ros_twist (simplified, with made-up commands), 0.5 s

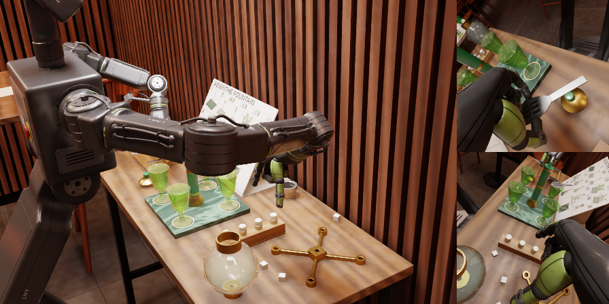R 395 -333 220, -26 2 -97, 5 100 0, 72, tips 15 -12 123, 15 106 123, 6 43 74, -10 40 66, -21 40 59. L 348 272 112, 0 0 -100, 44 90 0, 20, tips 17 -22 107, 17 -70 108, 6 -45 62, -10 -43 56, -22 -42 51. Base. Camera -186 -1270 858, 42 80 -43, 87 -49 -7

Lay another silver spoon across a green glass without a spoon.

right_twist: {linear: {x: 0.000, y: -0.001, z: 0.000}, angular: {x: 0.00, y: 0.00, z: 0.00}}
right_gripper: {position: 0.072}
right_thumb: {thumb_x: 0.000, thumb_y: 0.000, thumb_z: 0.000}
right_index: {index_x: 0.000, index_y: 0.000, index_z: 0.000}
right_middle: {middle_x: 0.000, middle_y: 0.000, middle_z: 0.000}
right_ring: {ring_x: 0.000, ring_y: 0.000, ring_z: 0.000}
right_little: {little_x: 0.000, little_y: 0.000, little_z: 0.000}
left_twist: {linear: {x: -0.102, y: -0.209, z: 0.070}, angular: {x: 0.01, y: -0.01, z: -0.53}}
left_gripper: {position: 0.005}
left_thumb: {thumb_x: 0.000, thumb_y: 0.000, thumb_z: 0.000}
left_index: {index_x: 0.000, index_y: 0.000, index_z: 0.000}
left_middle: {middle_x: 0.000, middle_y: 0.000, middle_z: 0.000}
left_ring: {ring_x: 0.000, ring_y: 0.000, ring_z: 0.000}
left_little: {little_x: 0.000, little_y: 0.000, little_z: 0.000}
cmd_vel: {linear: {x: 0.000, y: 0.000}, angular: {z: 0.000}}
